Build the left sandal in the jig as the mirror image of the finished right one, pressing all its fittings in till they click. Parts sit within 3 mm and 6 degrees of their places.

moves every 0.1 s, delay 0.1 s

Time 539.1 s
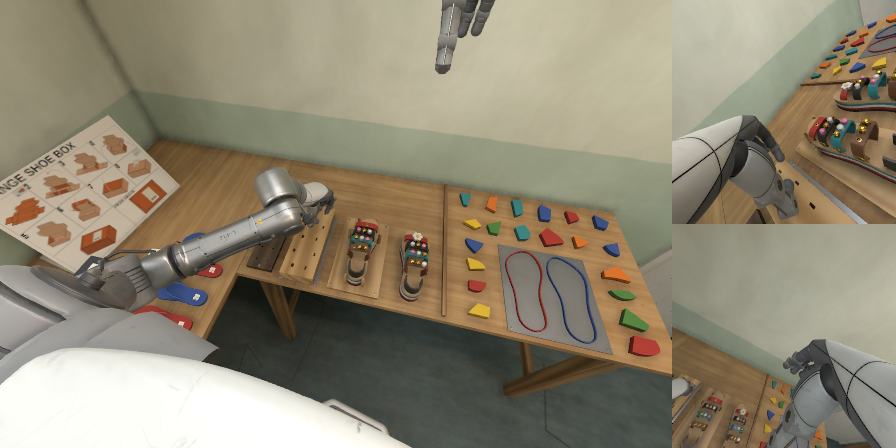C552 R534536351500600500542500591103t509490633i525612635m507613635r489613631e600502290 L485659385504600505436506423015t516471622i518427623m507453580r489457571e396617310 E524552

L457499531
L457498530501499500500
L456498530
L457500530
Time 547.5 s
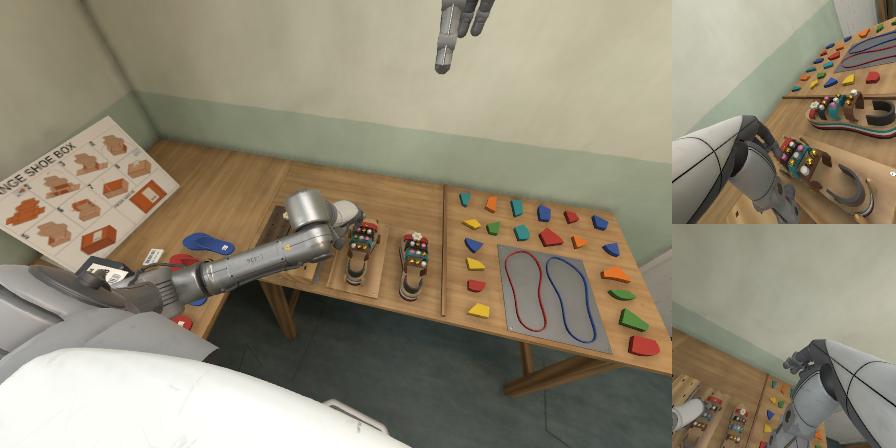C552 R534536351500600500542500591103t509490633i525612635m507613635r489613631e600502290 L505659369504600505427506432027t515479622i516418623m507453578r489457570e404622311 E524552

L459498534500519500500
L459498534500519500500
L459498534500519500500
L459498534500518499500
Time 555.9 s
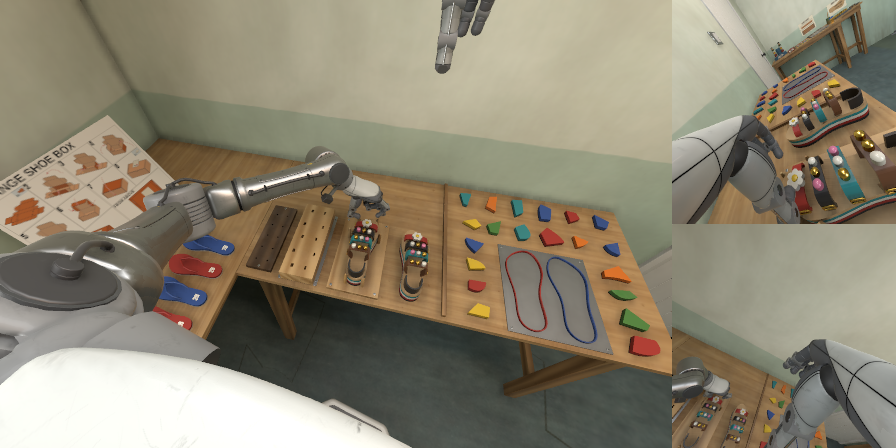C552 R534535351500600500542500591103t509490633i525612635m507613635r489613631e600502290 L524666388514599495401514499026t515479622i517420623m507453580r489457571e424604339 E524552

hold
hold
L501498498
hold
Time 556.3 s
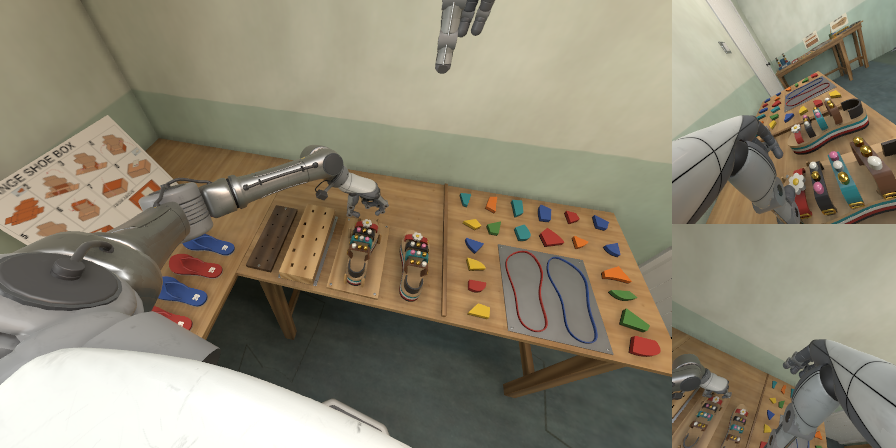C552 R534535351500600500542500591103t509490633i525612635m507613635r489613631e600502289 L524665388518598491402518499026t515479622i517420623m507453580r489457571e424604339 E524552

hold
Lt501492503i499489503m499500506r500500502
Lt505468504i501468504m498489534r500501517
Lt510440496i506444494m497443555r497473551
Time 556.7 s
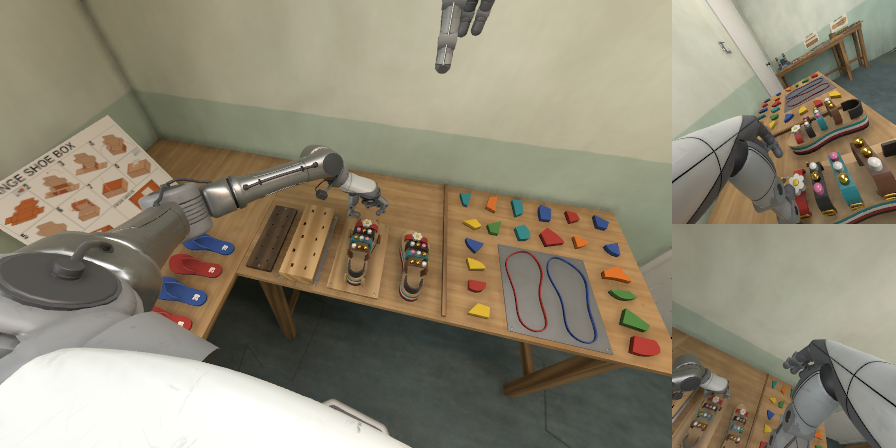C552 R534535351500600500542500591103t509490633i525612635m507613635r489613631e600502290 L524665388517598491402517499023t516470625i516407627m506453590r489458576e424604339 E524552

Lt513429480i509445485m498395532r493418551
Lt510450479i509459479m500394495r493394520
Lt506474483i507481485r495412483
Lt502490491i504495496m501486490r499468484
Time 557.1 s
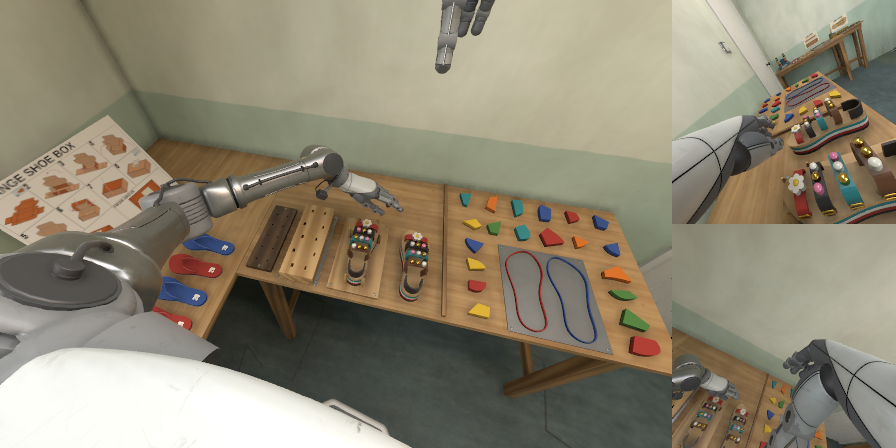C552 R534535351500600500542500591103t509490633i525612635m507613635r489613631e600502290 L524665388517598491402517499041t529402608i526348608m505340616r482356618e424604339 E524552

Lt501499497i498511510m500508506r500493494
Lt498512498i491543528m499550522r501526516
Lt496531494i490576529m500595501r504572513
Lt494546485i495584515m502596466r507601478
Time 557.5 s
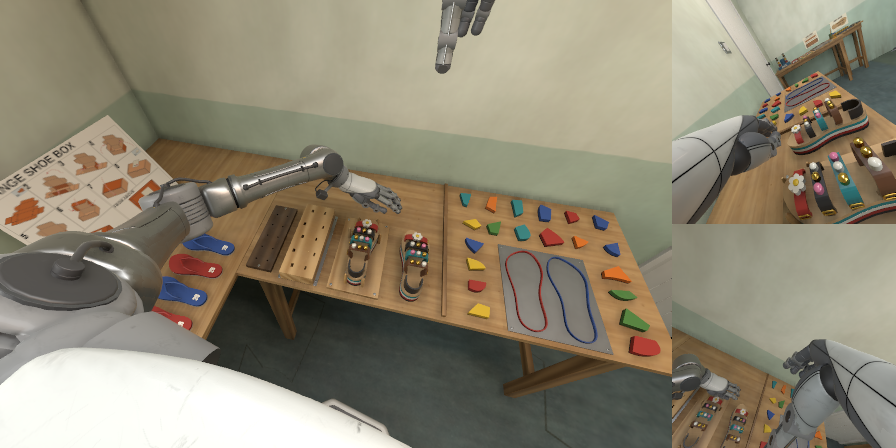C552 R534535351500600500542500591103t509490633i525612635m507613635r489613631e600502290 L524665388517598491402517499004t528410603i519387634m504391635r483379628e424604339 E524552

Lt495542484i499561501m503562450r506579449
Li502533496r504535450
Li501512497
Lt500502498i500504499r501501493
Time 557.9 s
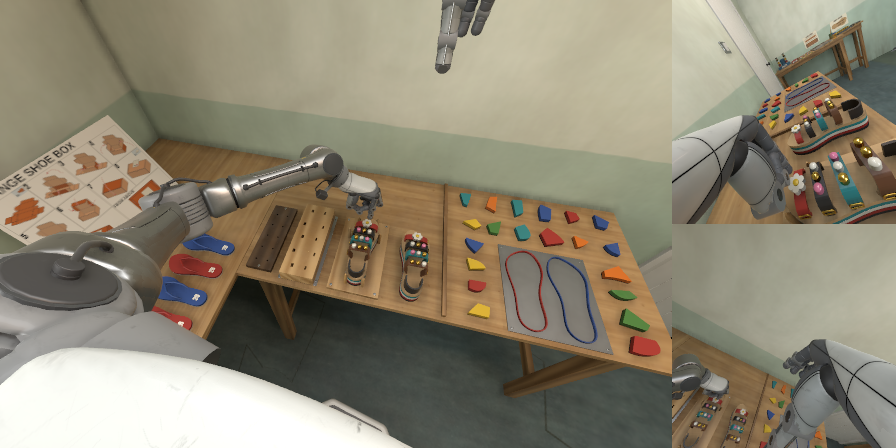C552 R534535351500600500542500591103t509490633i525612635m507613635r489613631e600502290 L524665388517598491402517499000t523451588i519447635m507452586r489457576e424604339 E524552

L501500499t500501499m500500494r500499495
L501504500m500500495
L501509502
L501510501t500500499
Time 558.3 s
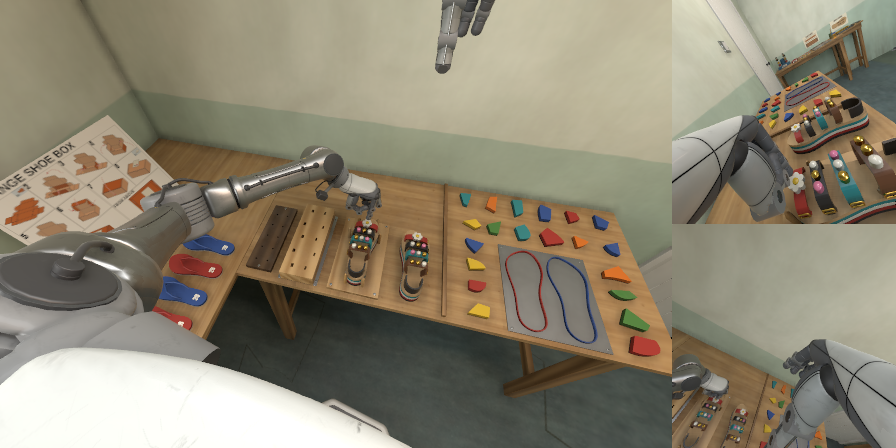C552 R534535351500600500542500591103t509490633i525612635m507613635r489613631e600502290 L524667389518598491402518499000t522452587i518448635m507453581r489456571e426605339 E524552

L500509500
L499510498500500500500e507501501
L499512498
L499514498
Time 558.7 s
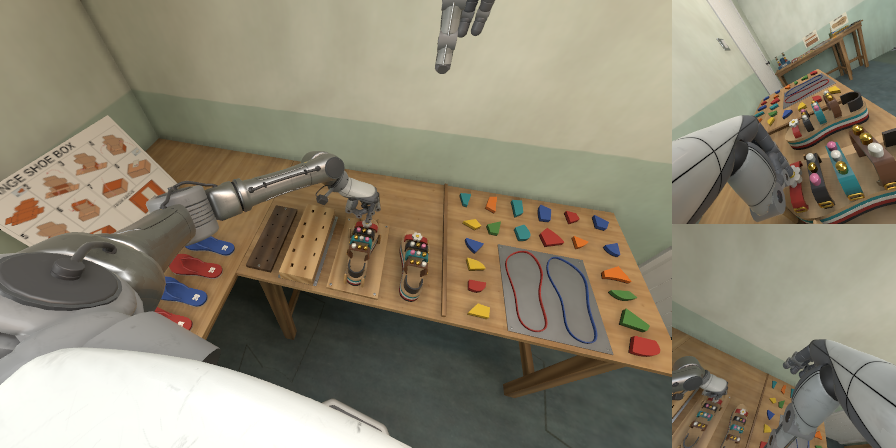C552 R534536351500600500542500591103t509490633i525612635m507613635r489613631e600502290 L524671389518598491402518499000t523452587i519449634m507453580r489456571e427606339 E524552

L498519498i500499500
hold
L497519498i500498501
Li499497501
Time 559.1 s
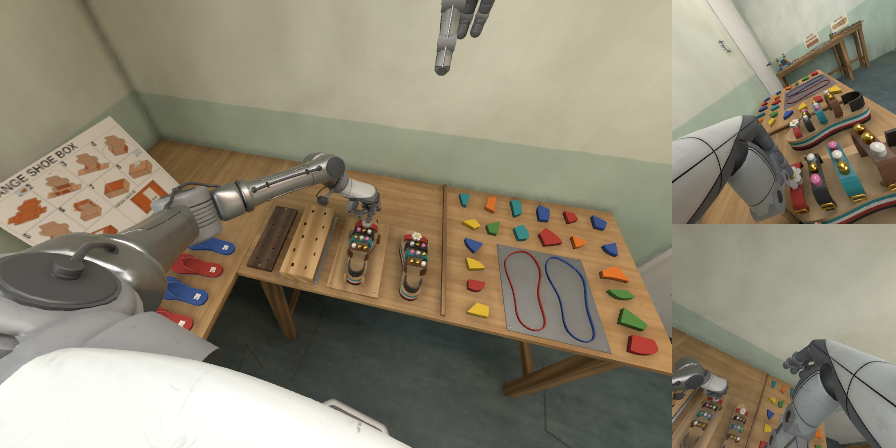C552 R534536352500600500542500591103t509490633i525612635m507613635r489613631e600503292 L525671391519598491402519499000t523452587i519451633m507453580r489456571e429607341 E524552

hold
L495516497
L495504497i499495502
L497491497i499495502
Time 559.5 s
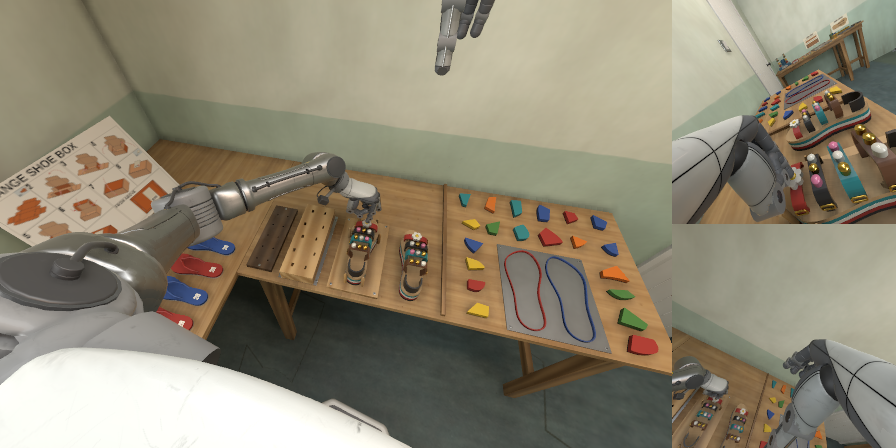C552 R534536352500600500542500591103t509490633i525612635m507613635r489613631e600503291 L524671391518598491402518499000t523452587i519449634m507453580r489456571e428606340 E524552

L499483496
L500480494
L499486494i500502500
hold
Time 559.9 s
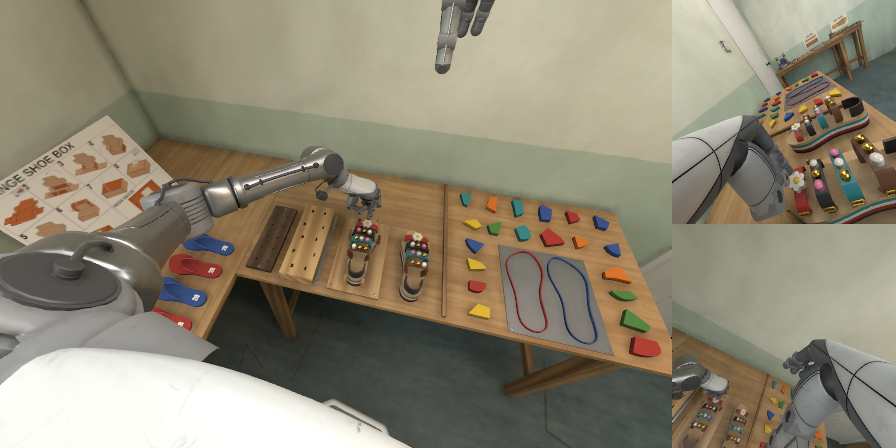C552 R534536351500600500542500591103t509490633i525612635m507613635r489613631e600502289 L524665388518598491402518499000t523452587i518447635m507453580r489456571e424604339 E524552

L501498498
Li500501500
Li500502500
Li500501500
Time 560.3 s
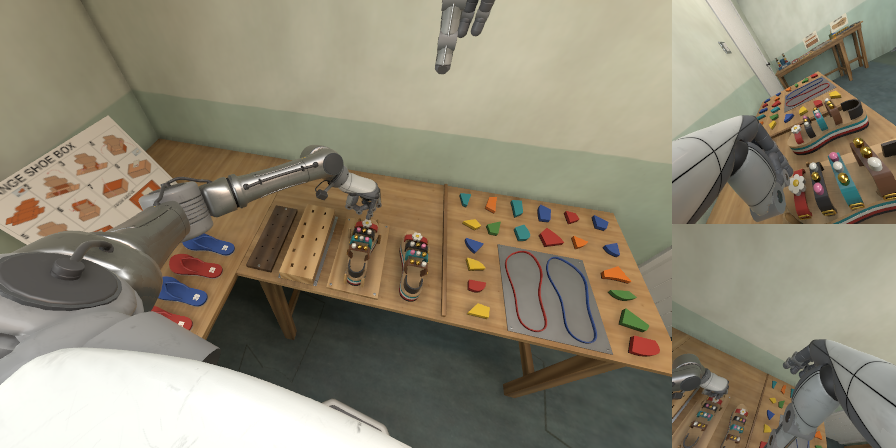C552 R534536351500600500542500591103t509490633i525612635m507613635r489613631e600502289 L524665388518598491402518499000t523452587i519449634m507453580r489456571e424604339 E524552

L500493498
L500483497i500499500
L499479494500496500500
L497483488500489500500
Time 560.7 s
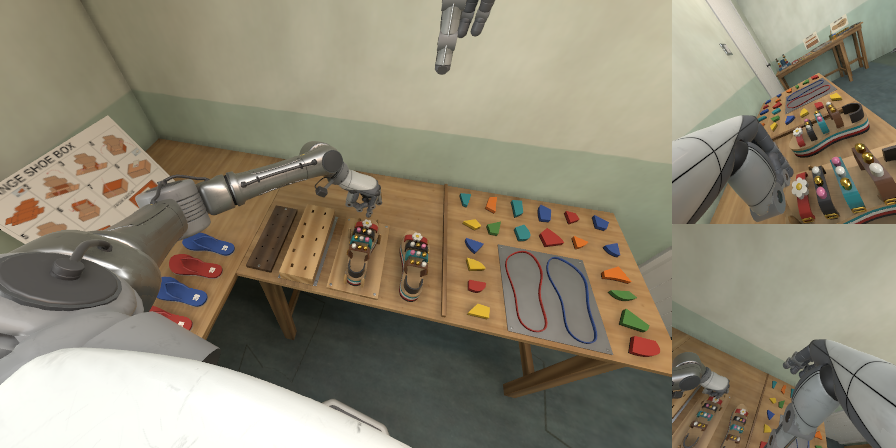C552 R534536351500600500542500591103t509490633i525612635m507613635r489613631e600502290 L523660388518598491402518497000t523452587i519450634m507453580r489456571e422602340 E524552

L495491481500484500500
L494496478500482500500
L495499477500481500500i500498501
L496500478500481500500
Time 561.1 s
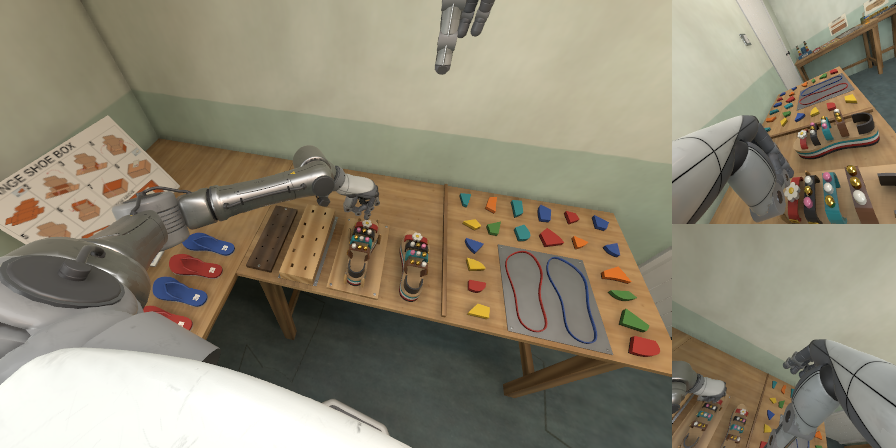C552 R534536351500600500542500591103t509490633i525612635m507613635r489613631e600502290 L521657380519598496405517473000t522453587i519451634m507453580r489456571e412608332 E524552

L496500478500481500500
L496500478501481500500
L495500478501481500500
L495500478500481500500
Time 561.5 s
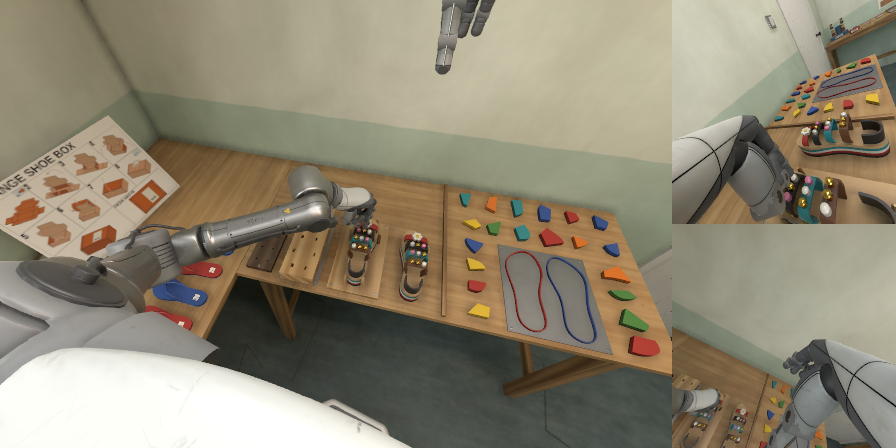C552 R534536351500600500542500591103t509490633i525612635m507613635r489613631e600502290 L519657372520598501416518448000t523452587i519449634m507453580r489456571e410620318 E524552

L495501478500481500500
L496501479500481500500
L496500481500483501500
L497500485500487501500
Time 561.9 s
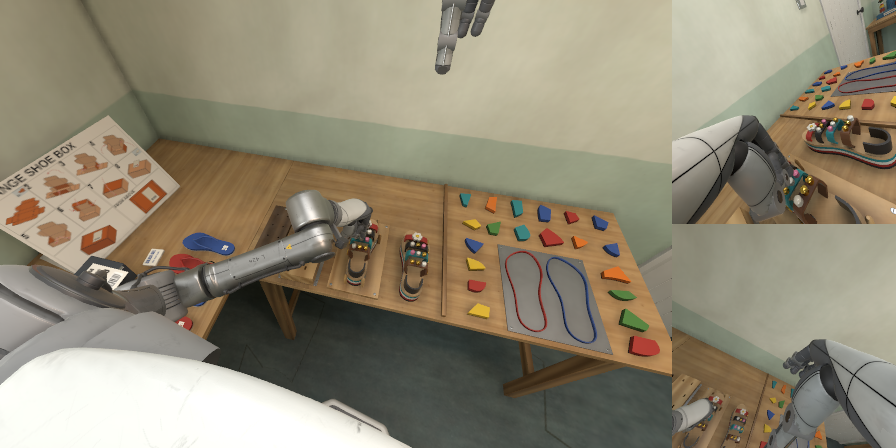C552 R534536351500600500542500591103t509490633i525612635m507613635r489613631e600502290 L517657364520598506433518428000t523452587i519449634m507453580r489456571e414632303 E524552

L499501490501492501500
L500501495
hold
hold
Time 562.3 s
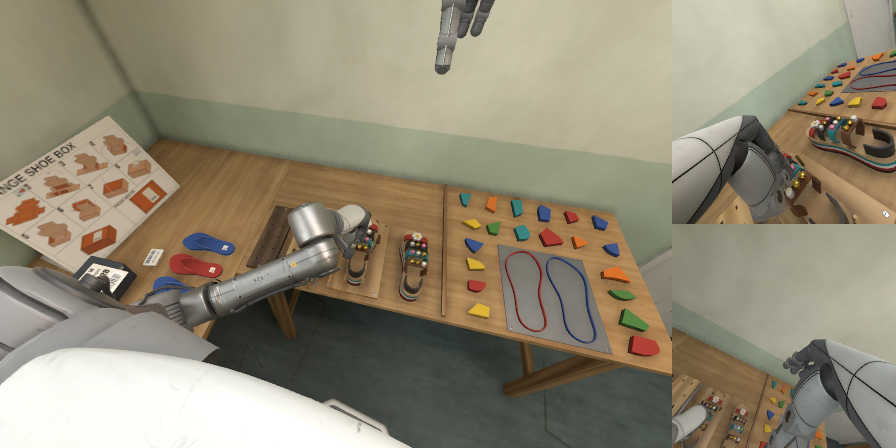C552 R534536351500600500542500591103t509490633i525612635m507613635r489613631e600502290 L516657362519598508439518423000t523452587i519449634m507453580r489456571e416635298 E524552

hold
L500499499500500500500
L500500499
hold
hold
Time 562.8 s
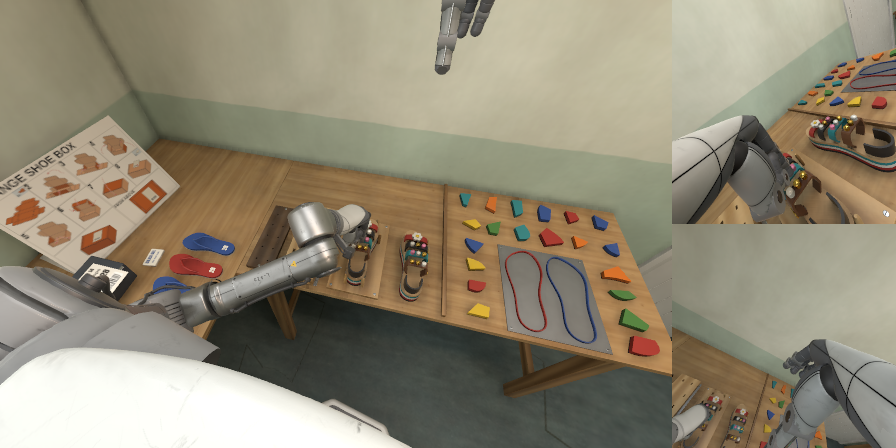C552 R534536351500600500542500591103t509490633i525612635m507613635r489613631e600502290 L516658362519598508439518423000t523452587i519449634m507453580r489456571e416635298 E524552

hold
L492504502
L486508505e487495502
L488509504499500500500
L495509500
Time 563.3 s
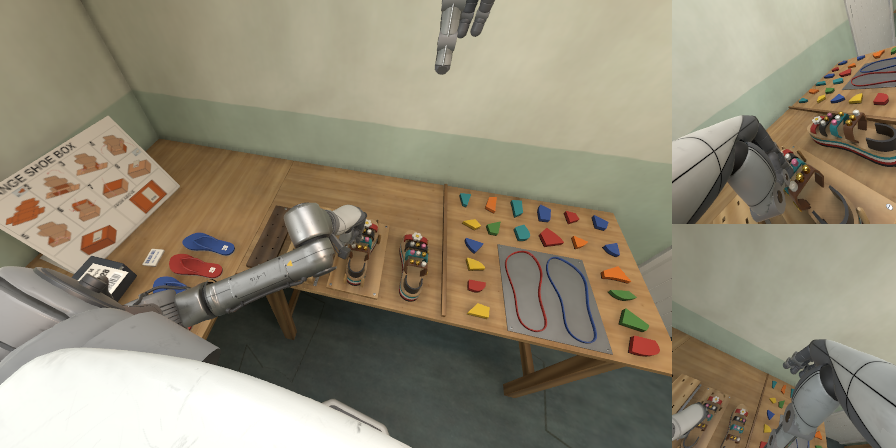C552 R534536351500600500542500591103t509490633i525612635m507613635r489613631e600502290 L512660364518598508439518423000t523452587i519449634m507453580r489456571e411633298 E524552

L499511497500500500500
L500513496
L499514496
L498519496i499500500
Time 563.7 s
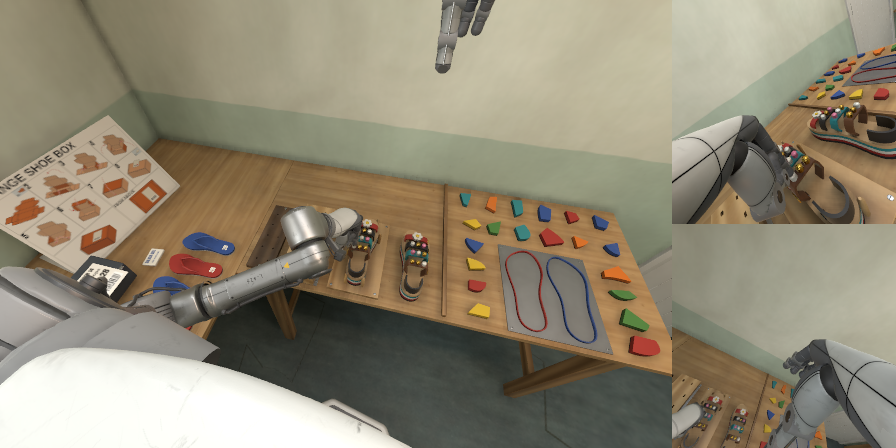C552 R534535351500600500542500591103t509490633i525612635m507613635r489613631e600502290 L512663364519598508439518423000t523452587i519449634m507453580r489456571e411634297 E524552

L498519496
hold
hold
hold
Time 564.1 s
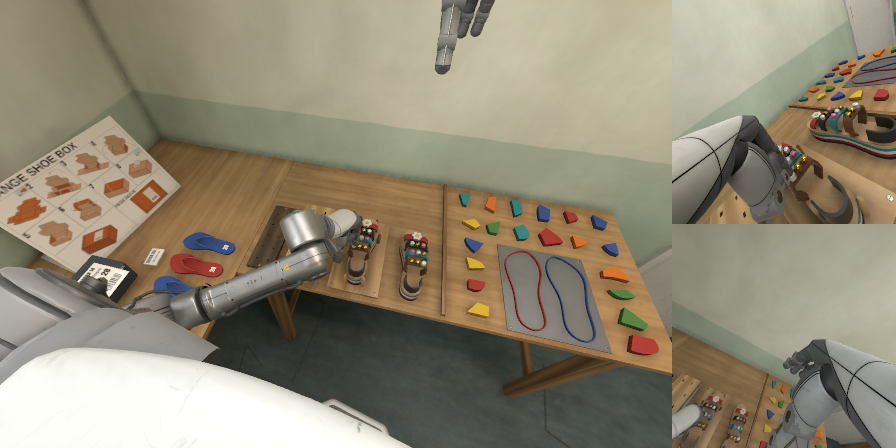C552 R535536352500600500542500591103t509490633i525612635m507613635r489613631e600503291 L512663365520598509439520423000t523452587i518448635m507453580r489456571e411634297 E524552

L500504499
L502491500
L509489499
L514491496
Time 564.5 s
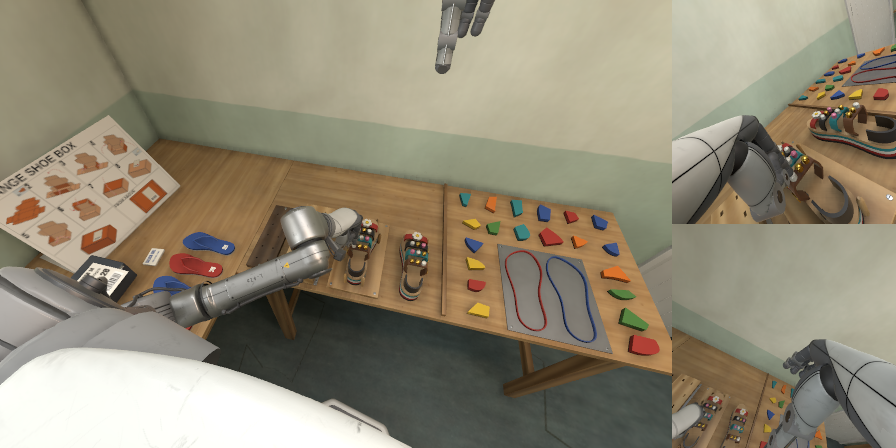C552 R535536352500600500542500591103t509490633i525612635m507613635r489613631e600502290 L512661364519598507439518423000t523452587i519448634m507453580r489456571e413634298 E524552

L511498495
L505504496
L500509497
L498513497
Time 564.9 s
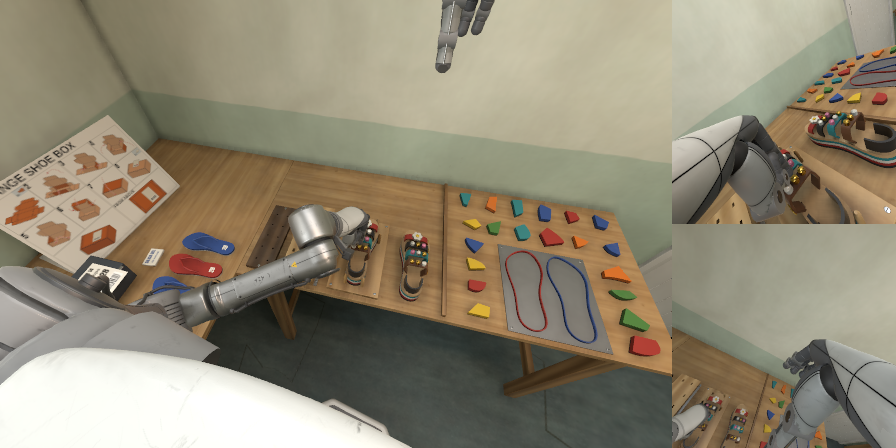C552 R534535351500600500542500591103t509490633i525612635m507613635r489613631e600502290 L516662363518598507439517423000t523452587i519448634m507453580r489456571e415635298 E524552

L498515497
L497519496
L497519496
hold
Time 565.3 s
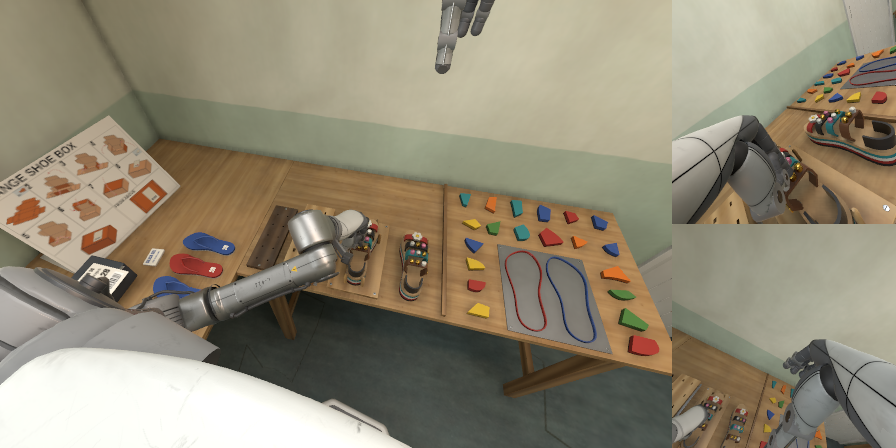C552 R534535351500600500542500591103t509490633i525612635m507613635r489613631e600503291 L516663363520598509439520423000t523452587i518448635m507453580r489456571e415636297 E524552

Li500501500
hold
L498516498i500501500
L499504499
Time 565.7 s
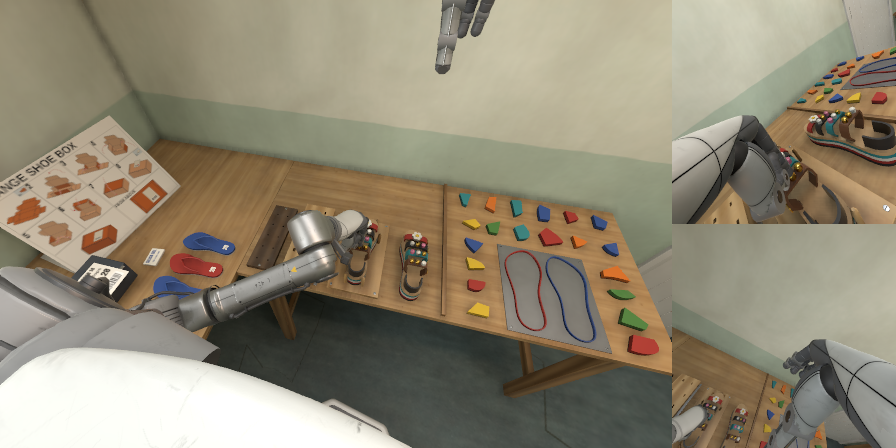C552 R535536352500600500542500591103t509490633i525612635m507613635r489613631e600503291 L516663363520598509439520423000t523452587i519448634m507453580r489456571e415635297 E524552

L502492500
L508489499
L513491497
L511498496
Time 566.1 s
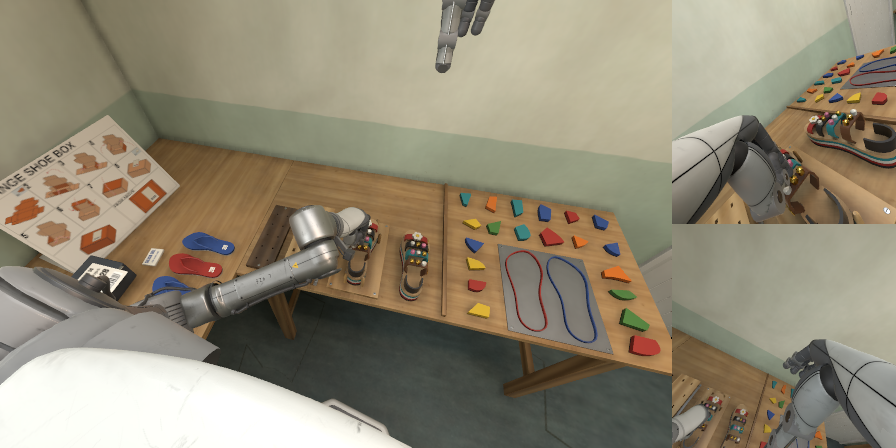C552 R534535351500600499542500591103t509490633i525612635m507613635r489613631e600502290 L517660362518598507439517423000t523452587i519449634m507453580r489456571e418635298 E524552

L505504496
L500510496
L498513497
L498515497
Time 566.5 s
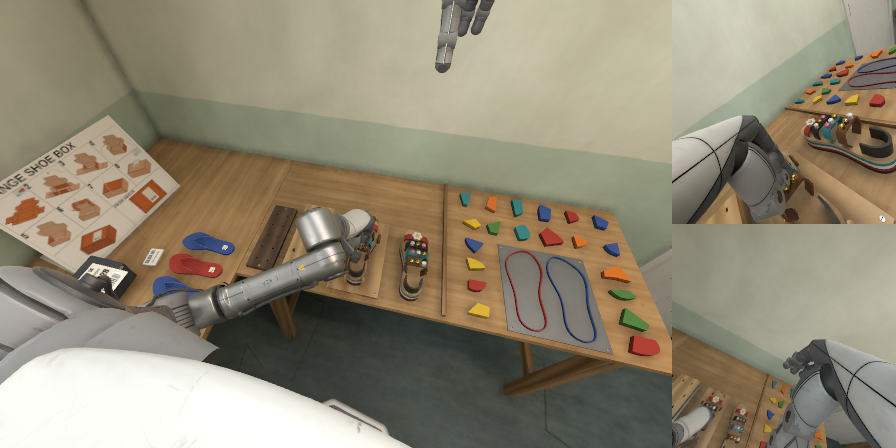C552 R534535351500600500542500591103t509490633i525612635m507613635r489613631e600502290 L519662362519598508439518423000t523452587i519448635m507453580r489456571e418636297 E524552

L497519496
L497519496
hold
hold
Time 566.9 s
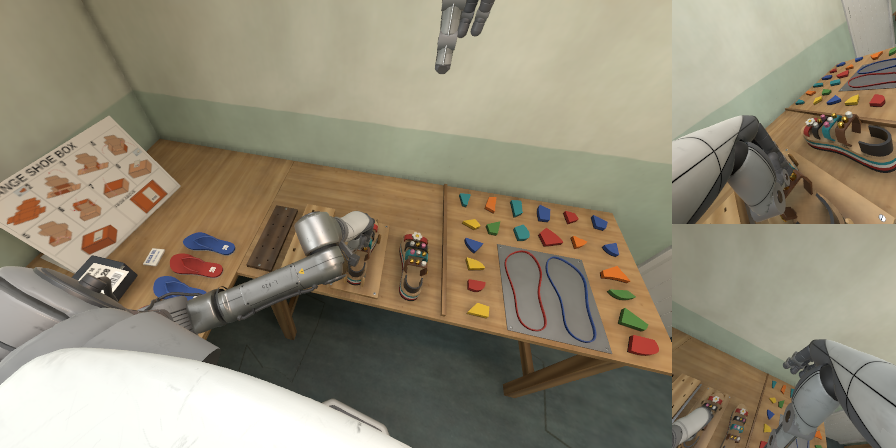C552 R534535352500600500542500591103t509490633i525612635m507613635r489613631e600503291 L519663363520598509439520423000t523452587i518446635m507453580r489456571e418637297 E524552

L500504499i501503499e500498506
L501491501
L500485501
L497483499
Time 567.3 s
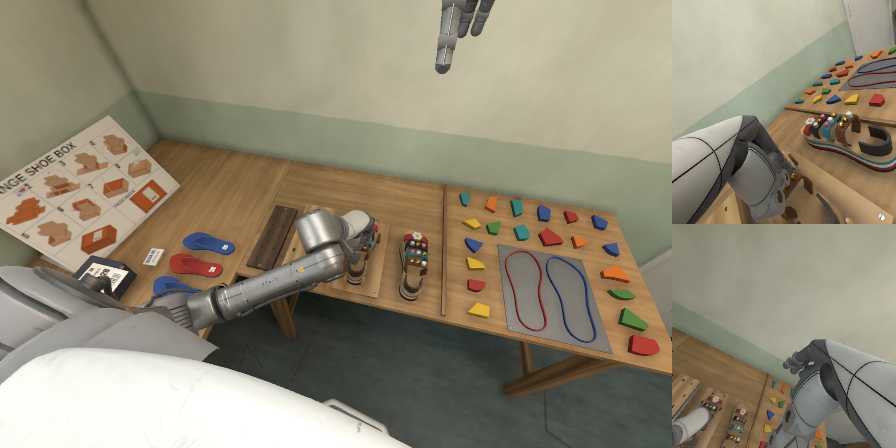C552 R534536352500600499542500591103t509490633i525612635m507613635r489613631e600502290 L519661362519598508439518423000t523452587i519449634m507453580r489456571e418635299 E524552

L493488497
L490493497i499499500
L493497499501500500500
hold
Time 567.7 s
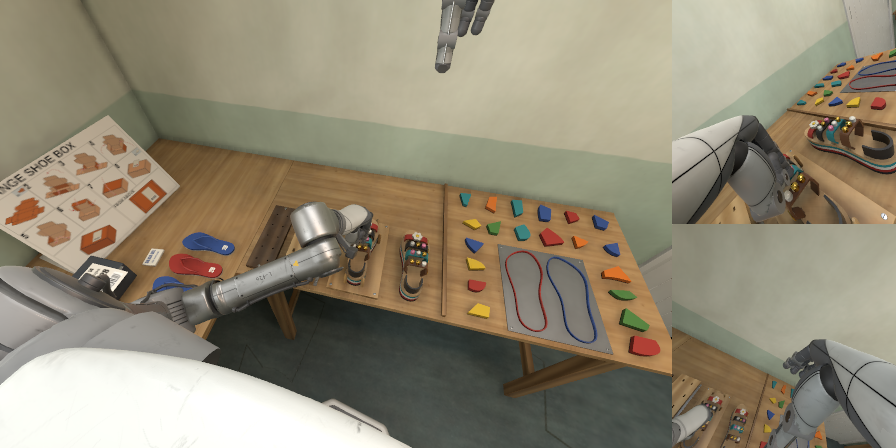C552 R534535351500600500542500591103t509490633i525612635m507613635r489613631e600502290 L516657362518598508439517423000t523452587i519449634m507453580r489456571e415634299 E524552

hold
hold
L498489498
L493478499500500501500
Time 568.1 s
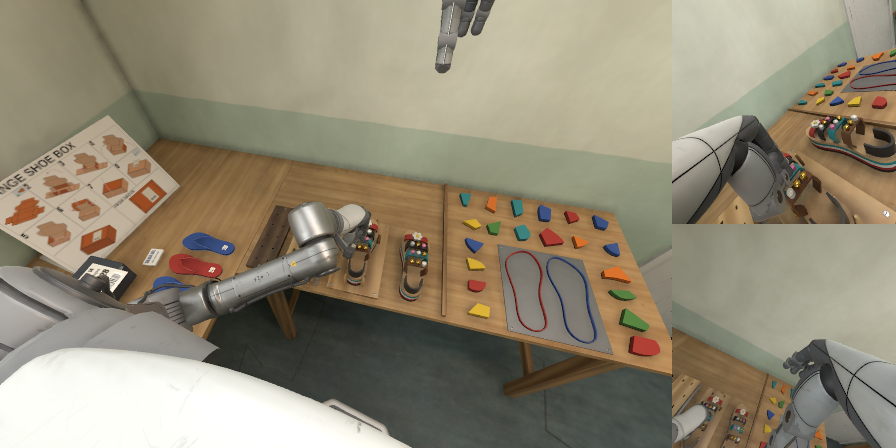C552 R534536351500600500542500591103t509490633i525612635m507613635r489613631e600502290 L516657362518598508439518423000t523452586i519448634m507453580r489456571e415634299 E524552

L479474503499500503500
L463477507497500505500
L452481509497500507500
L449485509497500507500
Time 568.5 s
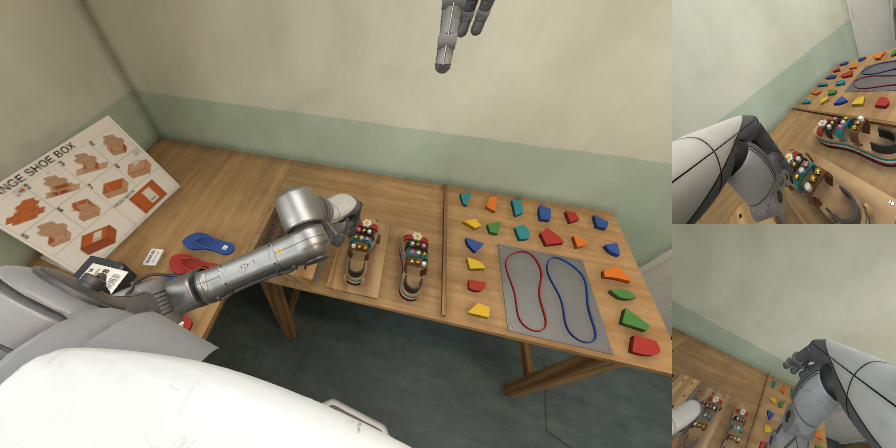C552 R534535351500600500542500591103t509490633i525612635m507613635r489613631e600502290 L504647364514599506438513423000t523452586i519448634m507453580r489456571e404626305 E524552

L448486509497500507500
L451487509497499507500
L460489507497499507500
L472492505498500505500
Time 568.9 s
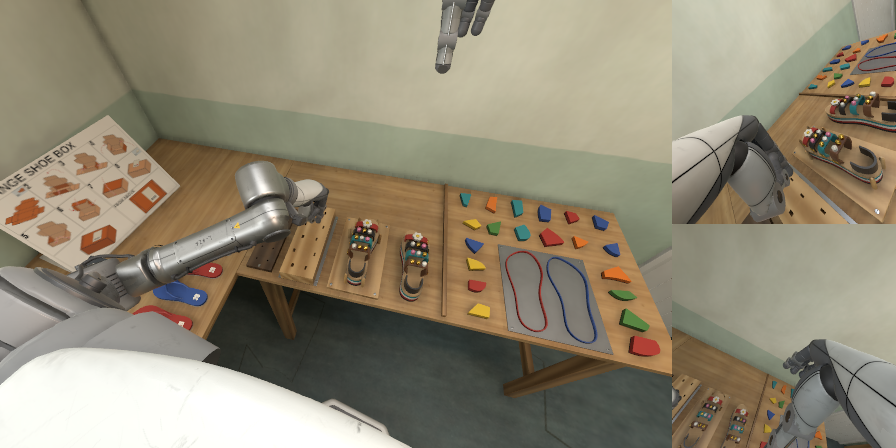C552 R534535351500600500542500591103t509490633i525612635m507613635r489613631e601502290 L483642368504600502438504422000t523452586i519448634m507453580r489456571e390615306 E524552

L486495503499500503500
L496498500
hold
hold
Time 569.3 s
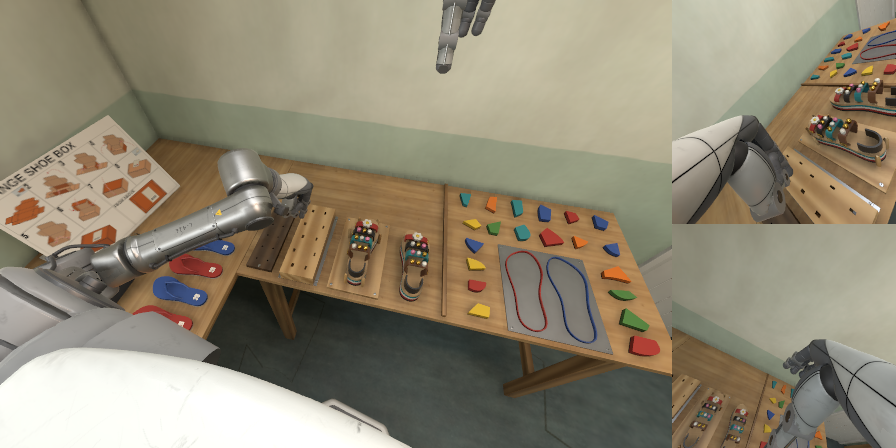C552 R535536351500600500542500591103t509490633i525612635m507613635r489613631e600502290 L477641370500600500438500422000t523452586i519448634m507453580r489456571e387612306 E524552

Li500502500
Lt499500508i499493502m500500504r500500501
Lt496508531i500472505m499496523r500502514
Lt490533546i502453504m498472546r499492540
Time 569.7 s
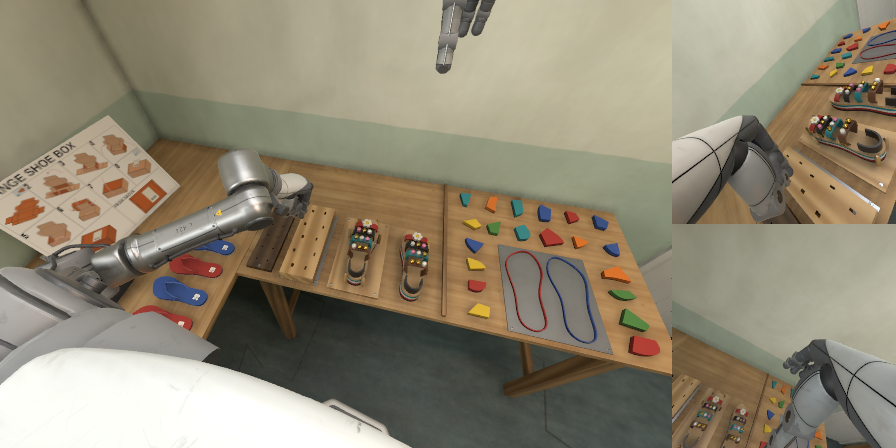C552 R534535351500600500542500591103t509490633i525612635m507613635r489613631e600502290 L477641370500600500438500422000t522452591i518445635m507453583r489457572e387612307 E524552

Lt488552537i505452499m499446548r497452557
Lt491548517i506465495m500442530r499433545
Lt495530501i505482496m502465509r501441519
Lm501482500r501473501
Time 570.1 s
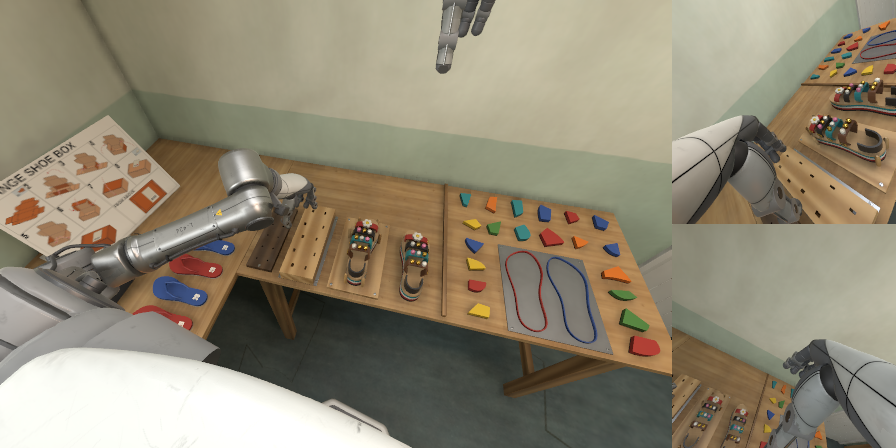C552 R534535351500600500542500591103t509490633i525612635m507613635r489613631e600502290 L477641370500600500438500422089t510503634i523395637m505398636r487406633e387612307 E524552

Lr501489498
hold
Lt500501500
hold
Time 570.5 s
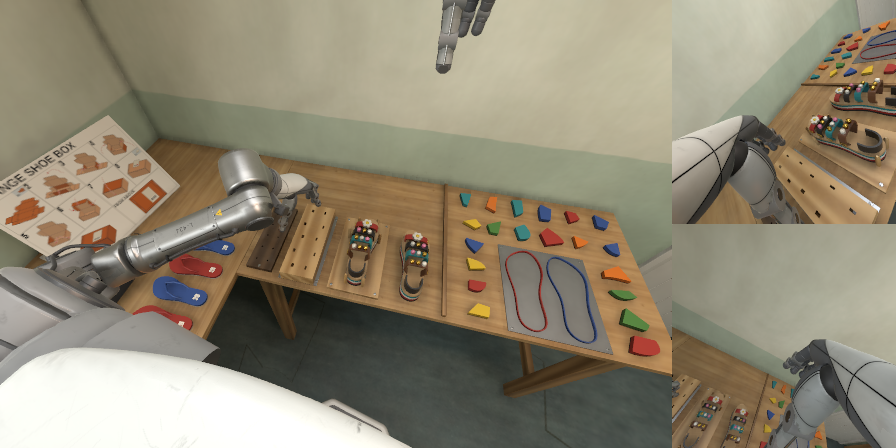C552 R535535351500600500542500591103t509490633i525612635m507613635r489613631e600502290 L477641370500600500438500422103t509510633i525390636m506388635r489387631e387612307 E524552

hold
hold
hold
hold
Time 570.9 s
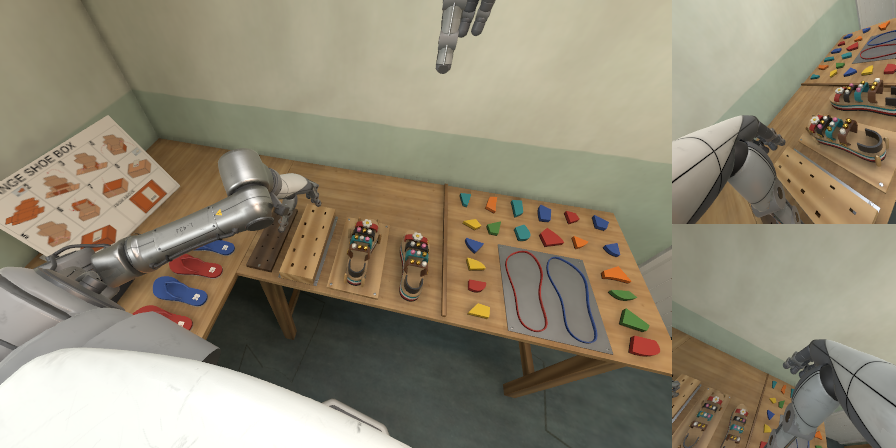C552 R535535351500600500542500591103t509490633i525612635m507613635r489613631e600502290 L477641370500600500438500422103t509510633i525390636m506388635r489387631e387612307 E524552

hold
hold
hold
hold
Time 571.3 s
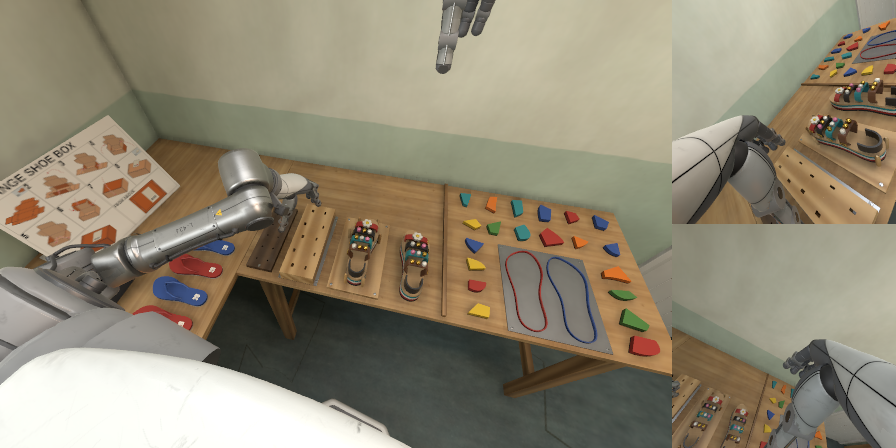C552 R535535351500600500542500591103t509490633i525612635m507613635r489613631e600502290 L477641370500600500438500422103t509510633i525390636m506388635r489387631e387612307 E524552

done
